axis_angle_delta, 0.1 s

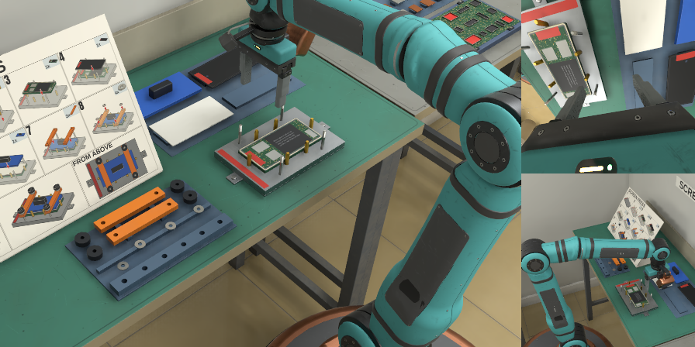R 497 -8 81, 0 0 -100, 99 16 0, 85. Camera -451 742 984, 57 -46 -68, -58 -81 6

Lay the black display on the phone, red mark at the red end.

position: 6.5 -1.4 -0.3; rotation: -0.01 0.04 1.00 0.8
